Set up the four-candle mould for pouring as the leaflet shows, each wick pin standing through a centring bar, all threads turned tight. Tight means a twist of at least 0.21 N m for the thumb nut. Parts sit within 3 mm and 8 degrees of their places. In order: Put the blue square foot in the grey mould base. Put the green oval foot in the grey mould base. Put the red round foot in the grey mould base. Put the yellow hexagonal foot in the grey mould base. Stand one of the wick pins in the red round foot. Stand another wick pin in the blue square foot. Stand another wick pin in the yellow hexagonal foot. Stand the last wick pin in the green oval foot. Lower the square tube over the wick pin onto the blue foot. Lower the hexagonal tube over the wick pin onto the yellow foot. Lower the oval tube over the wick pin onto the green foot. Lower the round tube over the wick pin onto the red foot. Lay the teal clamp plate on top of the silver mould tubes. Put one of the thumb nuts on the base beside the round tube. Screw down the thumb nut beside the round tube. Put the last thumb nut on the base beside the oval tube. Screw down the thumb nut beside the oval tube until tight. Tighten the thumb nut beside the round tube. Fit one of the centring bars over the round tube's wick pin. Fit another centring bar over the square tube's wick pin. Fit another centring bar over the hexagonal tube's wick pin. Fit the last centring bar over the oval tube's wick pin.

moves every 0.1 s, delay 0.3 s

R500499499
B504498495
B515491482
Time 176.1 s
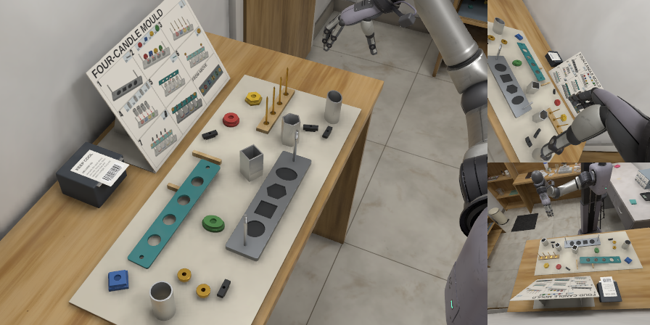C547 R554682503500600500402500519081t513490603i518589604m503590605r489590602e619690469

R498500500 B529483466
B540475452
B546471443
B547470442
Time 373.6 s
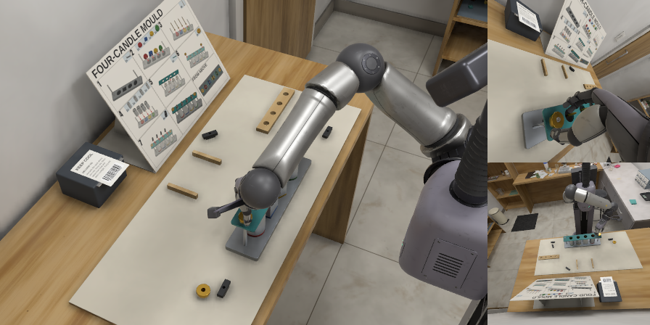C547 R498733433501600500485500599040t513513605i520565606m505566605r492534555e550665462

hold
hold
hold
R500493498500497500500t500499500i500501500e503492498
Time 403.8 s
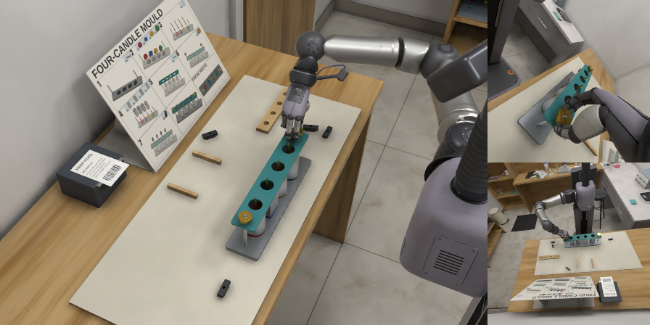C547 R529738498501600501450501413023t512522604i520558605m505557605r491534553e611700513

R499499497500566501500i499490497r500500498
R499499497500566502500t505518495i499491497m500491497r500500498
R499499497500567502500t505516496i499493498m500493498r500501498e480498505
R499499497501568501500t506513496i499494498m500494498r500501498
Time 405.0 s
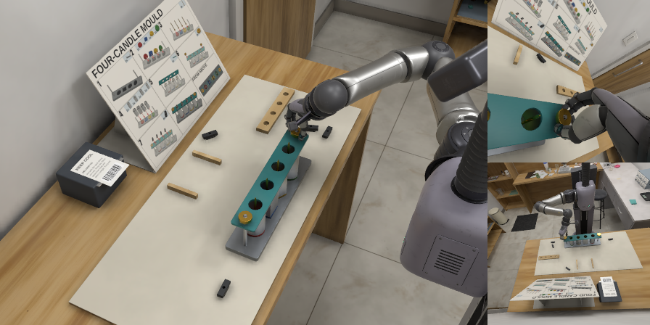C547 R529738497500600499460500592023t511521604i520557605m505557605r491536547e605698513

R498499498500477500500t501504499i500498499m500498499
R498499498500455500500t500499500i500501500m500501500
R499499498500437500500t500498500i500502500m500502500
R500499498501431500500t500497500i500503500m500503500
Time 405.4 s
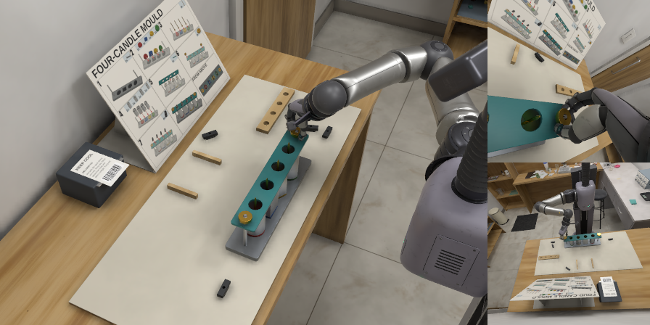C547 R529738497500600500461500592023t511522604i520557605m505557605r491536547e605698513

R500498499501430501500m500502500
R500498500500432501500i500501500
R500499501499432501500
R500499501499433501500t500499500i500501500m500501500r500499503
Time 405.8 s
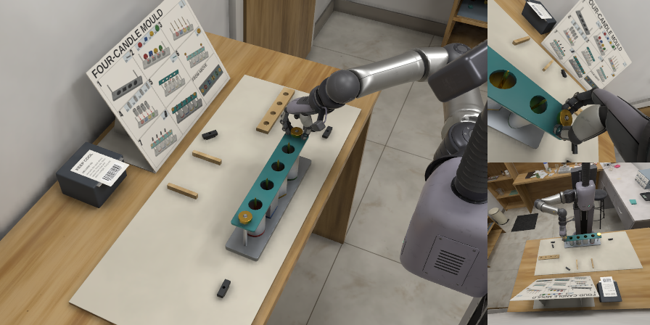C547 R529738497501600499415501552028t512519604i520559605m504560605r491536547e619700512

R499499500499432501500t501499500m501501500r500499504
R499498500500431501500r500499504
R499499499500429501500r500499504
R499499499499429501500r500499504
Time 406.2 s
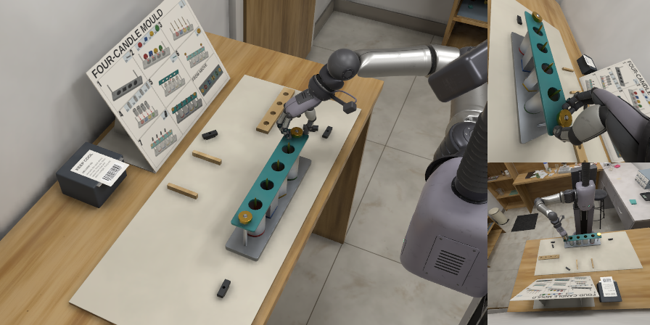C547 R530738497501600500403501475031t511518604i520561605m504561605r491536548e624700511

R500499498499428501500e442505502
R500499499499430500500r500500502
R500499499500448500500r500500501
R500499499500471500500
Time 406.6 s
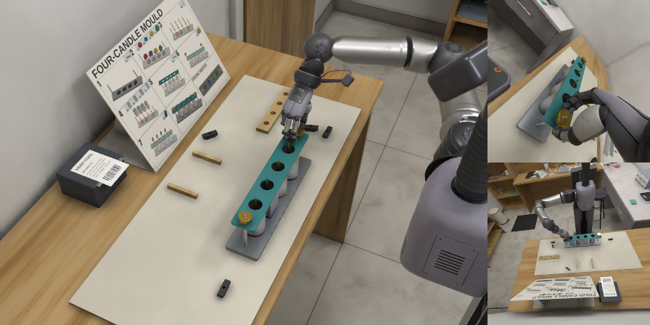C547 R529738497500600500462500408032t512517604i520561605m505562605r491534554e606699513

hold
R501499499
hold
Rt500502500i500499500m500498500
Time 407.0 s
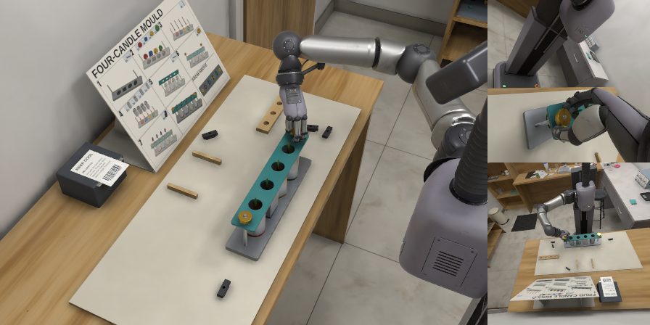C547 R529737497500600499517499401032t512517604i520561605m505562605r491534555e595700513

Rt500504500i500496500m500495500
R500499499501503500500
R500499499501521500500t500504500i500496500m500496500
R500500499501543500500t500502500i499500500m500499499
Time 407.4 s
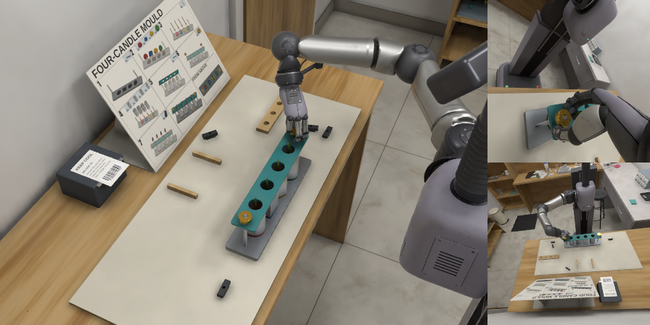C547 R529737497500600499518499402030t512518604i520561605m505561605r491534555e595700513

R501500499500561500500t502514497i499494499m500493498r500500499
R501500499500569500500t504525491i498489497m499488495r500500497
R501499498499572500500t505527490i498487496m499487495
R501499497499572501500i498487496m499486495
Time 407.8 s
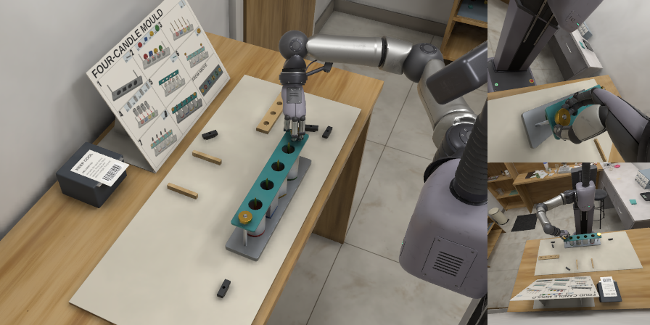C547 R529738497500600501488501401025t511520604i520558605m505558605r491534555e599700513

R500499497500571501500t504523492m500488495r500500498
R500499497500569501500t504521493i499489497m500489496r500500498
R500499497500568501500t504518495i499491498m501491497r500500498
R499499497500567501500t504515496i500492499m501492498r500500498
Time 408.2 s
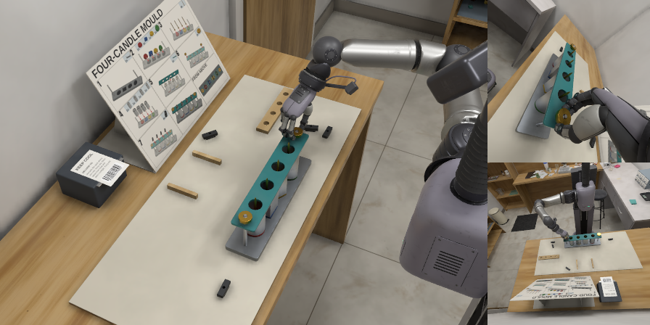C547 R529738498501600501418501443022t511522604i519557605m504556605r491534552e618700512

R499499497500568501500t504513497i499493499m500493498r500501498
R498500497500570501500t504512497i499494499m500493498r500501498
R498500497501572501500t504510498i499496499m500495498r500501498
R498499497502571501500t504509498e440498507
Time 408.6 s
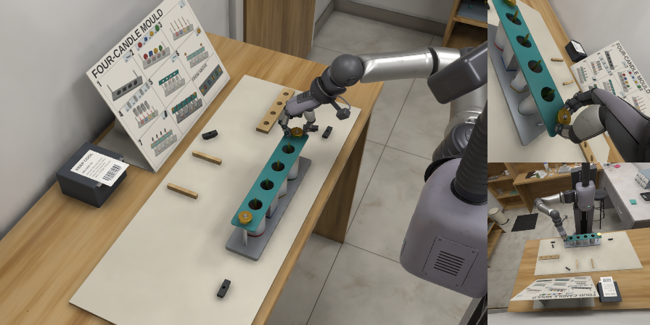C547 R529738497502600500402502519023t511522604i520557605m505557605r491534550e625701511

R498499498502553501500t504508498r500501499
R498499498501530501500t504509498
R499499498t505511498m500494498
Rt505514497i500494499m500493498
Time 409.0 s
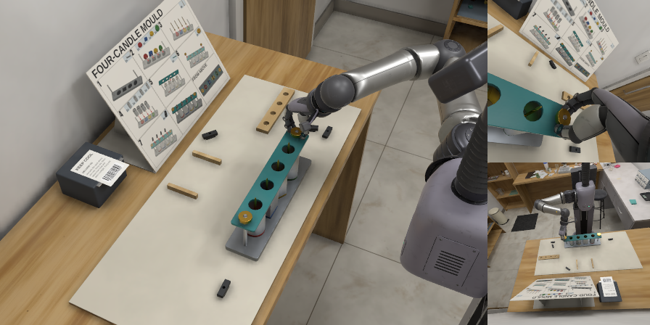C547 R529738497501600499447501585024t511521604i519557605m505557605r491535547e611697513

Ri500494498
R498499498500498499500t504512497i499494498m499494498
R498500498500482499500t502505499i499498499m500497499
R498500498500459500500t500499500i500501500m500501500
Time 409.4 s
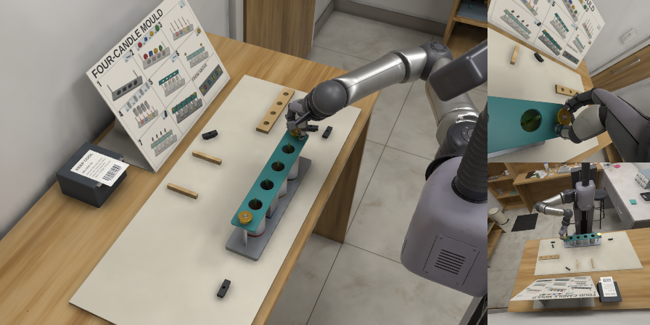C547 R530738497500600500462500593023t511521604i520557605m505557605r491536547e604699513

R499499498500441500500t500498500i500502500m501502500
R500499498500433500500t500497500i500503500m500503500
R500499499500432501500t500496500i500504501m500503500
R500499500500433501500t500497500i500503500
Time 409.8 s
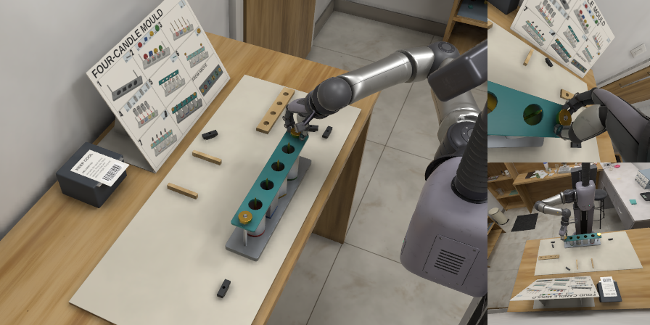C547 R529738497500600499438501579026t511520604i520558605m505558606r491536547e609699513

R500499500500434502500
R500499500500434501500t501500500r500499504
R499499500499434501500r500498505
R499499500499432501500r500498506
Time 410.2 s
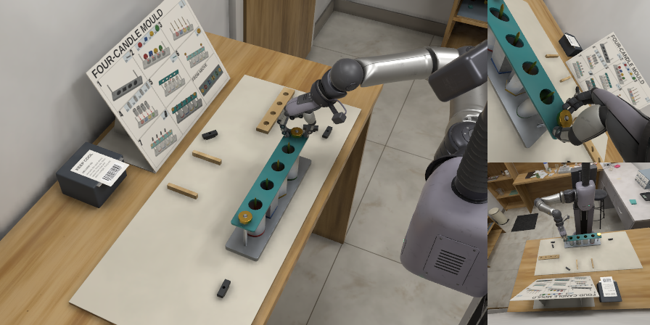C547 R529738497502600500401501511033t511516604i520562605m505562606r491536547e624700511

R499499500499431501500t501500500r500499504e459501508
R500499499500431501500r500500503
R499499499500431501500
R499499499500431501500
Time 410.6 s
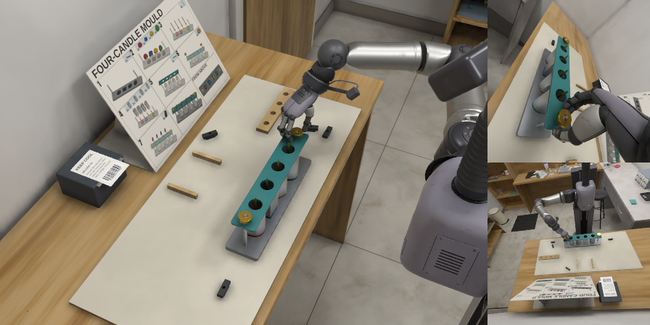C547 R529738497501600500422501438033t512517604i520562605m505562606r491534553e621700512

R499499499499445500500r500500501
R500499499500467500500
R501499499
hold
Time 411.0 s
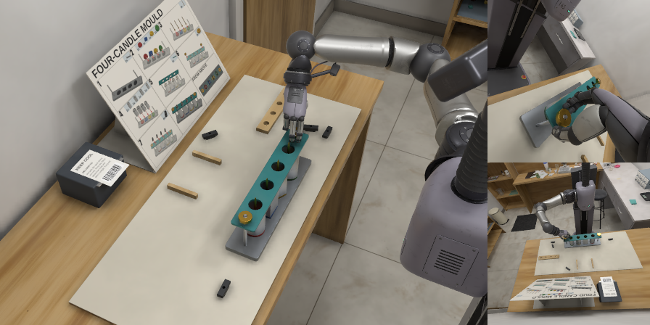C547 R529738497499600500492500400033t512517604i520562605m505562606r491534555e603700513

hold
Rm500498499
Rt500505500i500496500m500494499
R500499499500505500500m500495500
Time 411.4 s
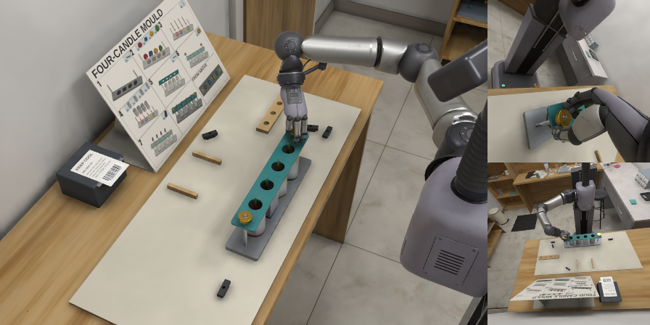C547 R529738497499600500511500401033t512517604i520562605m505562606r491534556e597699513

R500499498500525500500i500496500m500496500e520505503
R501499498500547500500t500499500m500501500
R501500499500562500500t501510498i500496499m500495498r500500499
R501499499500568500500t503522494i499491498m500491497r500500497
R500499498500570500500t504529489i499487496m499486494
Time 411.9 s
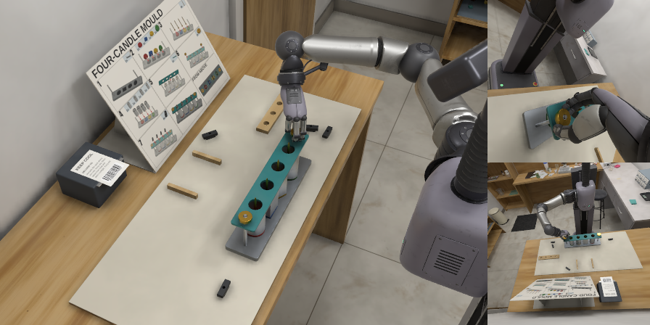C547 R529738497500600500503500400026t512519604i520559605m505557605r491534556e598700513

R500499498499570500500t504525491m499487495
R500499497499569501500m500487495r500500498
R499499497500566501500t504522493i498489497m500488496r500500498
R499499497500565501500t503519494i498491498m500490497r500500498
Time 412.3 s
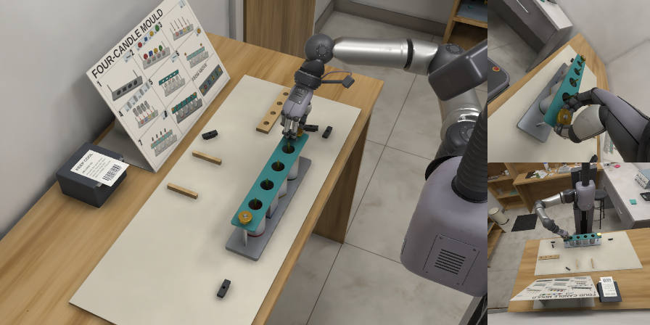C547 R529738497501600501426502433022t512522604i520557605m505556605r491534553e620700512

R499499498500565501500t504516495i498493498m500491497r500500498
R499499498501567501500t504514497i499494499m500492498r500501498
R498499498501569501500t504511497i499495499m500493498r500501498e462498508
R498499498501570501500t504510498r500501498
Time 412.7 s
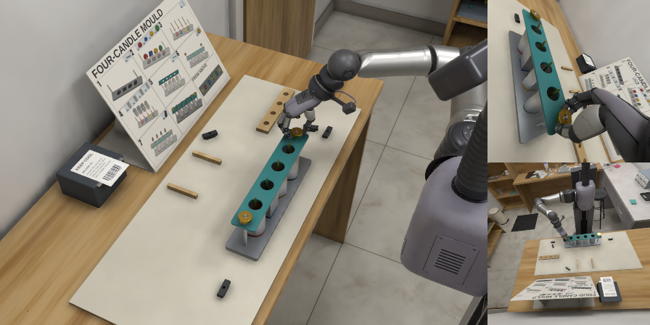C547 R529738497501600500400501496022t511522604i520556605m505557605r491534551e625700511

R498499498501567501500t503509498i499495499m500494498r500501498
R499499498501547500500i499496499
R499499498502525500500r500501499
Rt504510498
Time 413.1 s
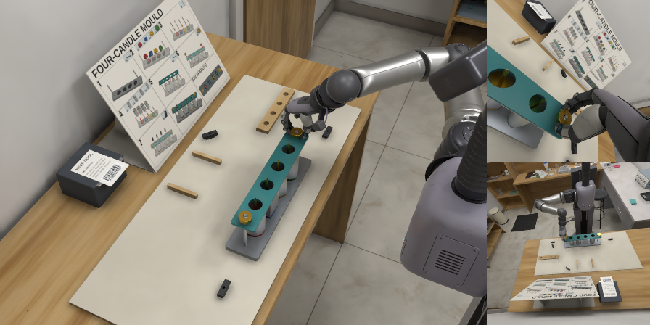C547 R529738497500600499435501576023t512521604i520557605m505557605r491535548e610699513

hold
Ri499495499m500493498
R499499499500496499500t503508498i499496499m500495498
R499499499500477499500t501503500i500499500m500498500
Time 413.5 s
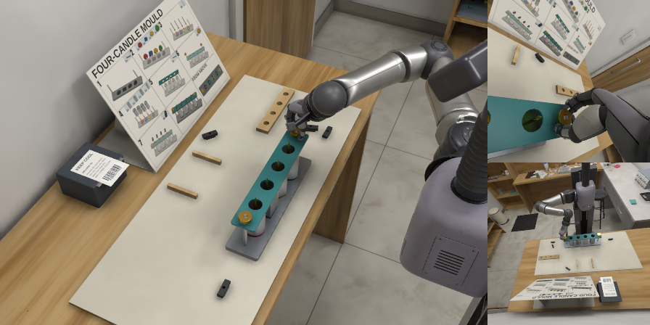C547 R529738497499600500462499592023t512521604i520557605m505557605r491536547e604698513

R499499498500454499500t500499500i500501500m500501500
R500499498500437499500t500498500i500502500m500502500
R500500498500431500500t500497500i500504500m500504500
R501499499500431500500t500497500i500504500m500503500
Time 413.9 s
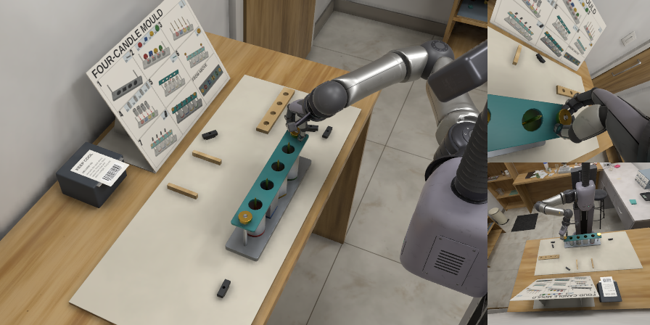C547 R529738497500600500450500587025t512520605i519557605m504557606r491536547e610698513

R500499500500432501500i500502500m500503500
R500499501500432501500
R499499501499432501500r500499504
R499499501499432501500m501500500r500498505
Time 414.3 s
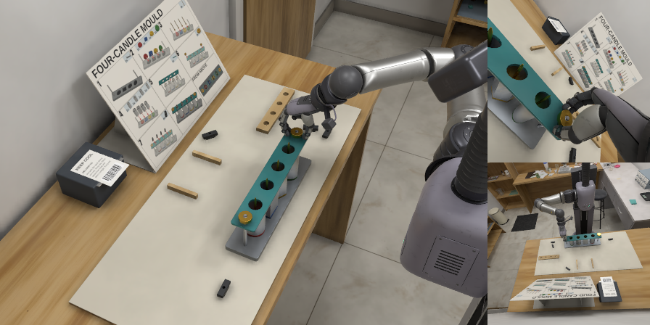C547 R529738496501600500403501524031t512517605i519562605m504561606r491536547e624700511

R499499500499431501500r500498505
R499499499499429501500t501500500r500499504
R500499498499429501500
R500499498500429501500r500500502
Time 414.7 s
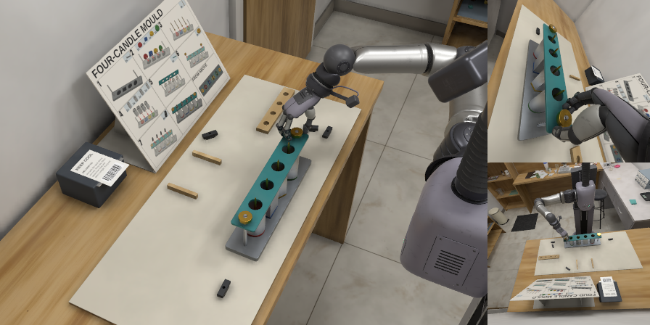C547 R530738497501600500410501456033t512517605i519562605m505563606r491535550e622700511

R500499499500430501500
R500499499500448500500r500500501e456508497
R499499499500470500500
Rr500500501
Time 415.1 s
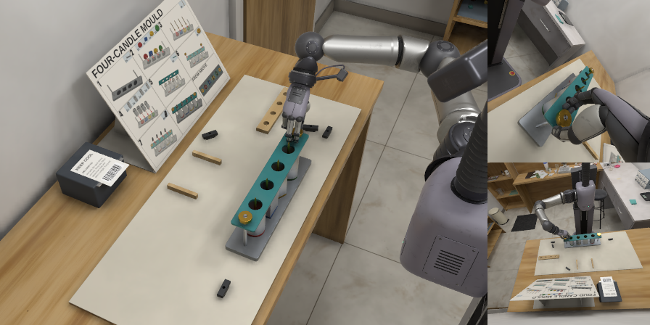C547 R529738497500600500472500404033t512517605i519562605m505563606r491534554e606698513

hold
R501499499
hold
hold
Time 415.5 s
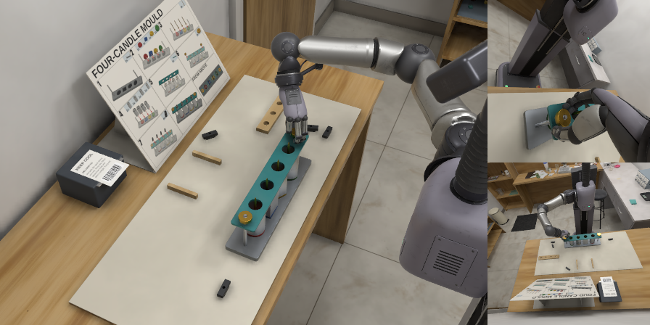C547 R529738497499600499518499402033t513517605i519562605m505563606r491534555e595700513

hold
R501499499
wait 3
R500499499500501500500t500506500i500495500m500494500
R500499499500506500500
R500499499500525500500i500495500m500494500
R500499499501547500500t500505499i500499500m500498499
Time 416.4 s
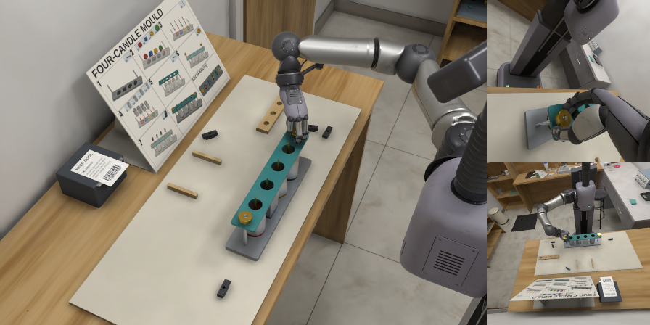C547 R529738497500600500518500402033t513517605i519562605m505563606r491534555e595700513

R501499499500564500500t501514496i500495498m500494497r500500498
R501499499500570500500t503520494i499492498m499492496
R500499498499572500500t503516495i499493498r500500498
R500499498500572501500t504517495i499491498m500490497r500500498
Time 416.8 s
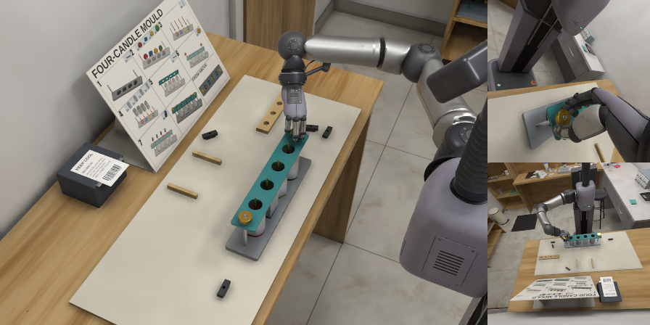C547 R529738497500600500494500400025t512520605i520558606m505558606r491534555e601700513

R499499498500570501500t503516495r500500498
R499499498500568501500r500500498
R499499498500567501500t503516496r500500498
R499499498500567501500t504515496i498492498m499492497r500500498
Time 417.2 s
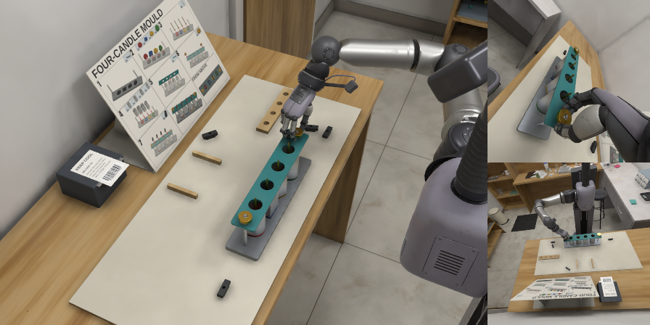C547 R530738497501600501416502446022t512522604i520557605m505558605r491534553e622700511

R499499498500569501500t504514496i498493498r500500498
R499499498501570501500t504513497m500493498r500501498e463496508
R499499499501572501500t504512497i499494499r500501498
R499499499502569501500t503512497r500501498
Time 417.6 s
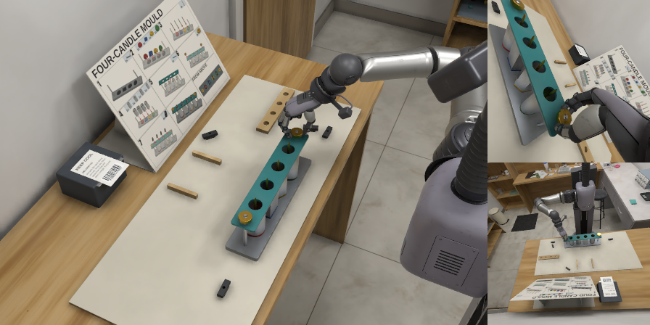C547 R530738497502600500403502522022t512522604i520557605m505557605r491534550e623700511

R499498499502549501500
R499498499502526500500t503511497r500501499
Rm500494498
Rt503510497i499495498
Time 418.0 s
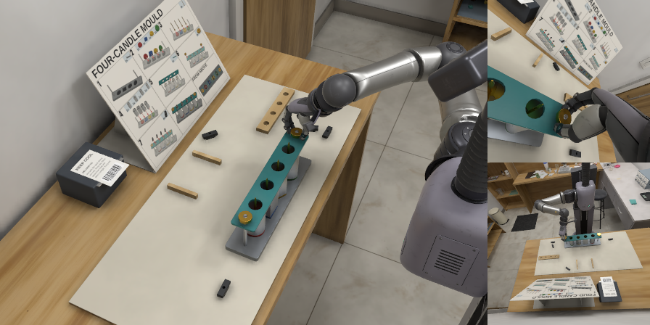C547 R529738497500600499442501581023t513522604i520557605m505557605r491535548e611698513

hold
hold
Rt503514497i499493499m499493498
R499499498500488500500t501507499i499497500m500497499
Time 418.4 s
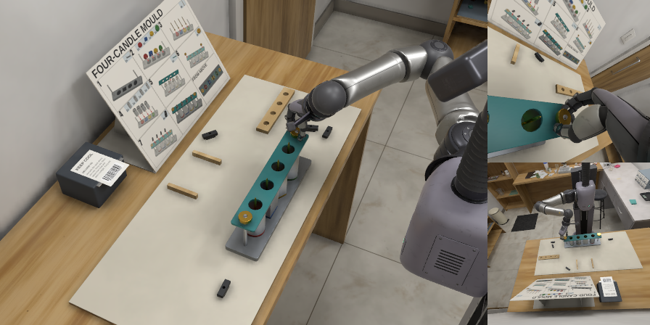C547 R529738497500600500462500592023t513521604i520557605m506557605r491536547e604698513

R499499498500465500500t500499500i500501500m501500500
R500499498500445500500t500498500i500502500m501502500
R500499498500433500500t500497500i500503500m500503500
R501499499500431500500t500497500i500503500m500503500
